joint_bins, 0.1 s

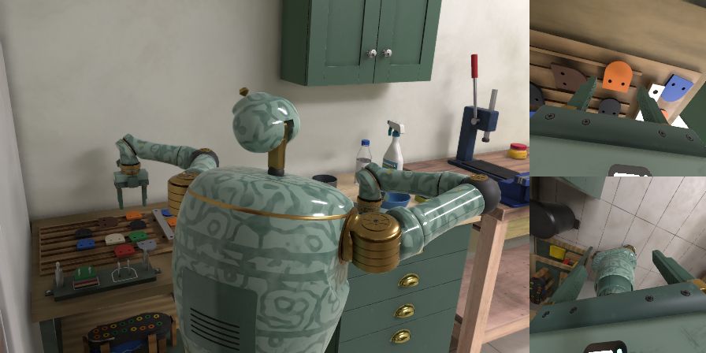R joints 114 37 -101 118 -113 98 -130, 432 -129 936, 0 0 -100, 0 -100 0, 110. L joints 99 24 87 80 -49 -115 -11, 325 679 923, -1 0 -100, 81 -58 -1, 69. Torso joints 250. Base. Camera -772 -454 1564, 83 46 -33, 49 -87 2

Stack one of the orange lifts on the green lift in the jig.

128 128 128 128 128 128 128 255 128 128 128 128 128 128 128 159 128 128 128 128
